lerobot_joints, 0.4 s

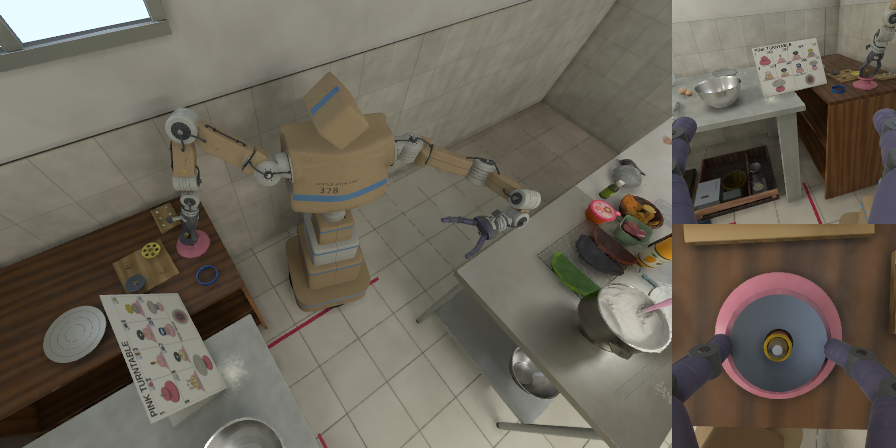R joints 29 134 -99 127 -11 -14 -117, 36 -650 78, 11 -35 -93, -95 -31 0, 66, tips 0 -46 146, 0 37 147. L joints 84 59 -58 63 -84 69 114, 435 292 368, 8 -99 -7, -100 -7 -5, 126, tips 0 75 146, 0 -74 147. Torso joints 498. Base. Camera 786 -300 1235, -48 20 -85, 27 96 7
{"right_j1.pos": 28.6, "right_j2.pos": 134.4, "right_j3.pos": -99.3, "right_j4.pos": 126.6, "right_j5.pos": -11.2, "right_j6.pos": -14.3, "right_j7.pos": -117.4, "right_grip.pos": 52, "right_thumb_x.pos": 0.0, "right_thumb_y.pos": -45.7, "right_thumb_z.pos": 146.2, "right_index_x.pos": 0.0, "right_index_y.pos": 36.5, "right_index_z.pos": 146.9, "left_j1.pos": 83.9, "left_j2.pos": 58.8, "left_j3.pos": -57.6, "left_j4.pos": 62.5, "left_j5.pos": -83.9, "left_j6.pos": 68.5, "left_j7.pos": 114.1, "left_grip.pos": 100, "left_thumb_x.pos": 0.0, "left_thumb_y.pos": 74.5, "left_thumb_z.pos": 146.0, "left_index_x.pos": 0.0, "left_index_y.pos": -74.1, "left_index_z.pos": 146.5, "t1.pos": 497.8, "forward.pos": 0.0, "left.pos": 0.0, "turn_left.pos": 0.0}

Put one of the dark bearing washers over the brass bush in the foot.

{"right_j1.pos": 28.7, "right_j2.pos": 134.5, "right_j3.pos": -99.4, "right_j4.pos": 126.5, "right_j5.pos": -11.1, "right_j6.pos": -14.2, "right_j7.pos": -117.4, "right_grip.pos": 58, "right_thumb_x.pos": 0.0, "right_thumb_y.pos": -50.5, "right_thumb_z.pos": 146.3, "right_index_x.pos": 0.0, "right_index_y.pos": 41.1, "right_index_z.pos": 146.9, "left_j1.pos": 83.9, "left_j2.pos": 58.8, "left_j3.pos": -57.6, "left_j4.pos": 62.5, "left_j5.pos": -83.9, "left_j6.pos": 68.5, "left_j7.pos": 114.2, "left_grip.pos": 100, "left_thumb_x.pos": 0.0, "left_thumb_y.pos": 74.6, "left_thumb_z.pos": 146.0, "left_index_x.pos": 0.0, "left_index_y.pos": -74.1, "left_index_z.pos": 146.5, "t1.pos": 497.8, "forward.pos": 0.1, "left.pos": 0.2, "turn_left.pos": 0.0}
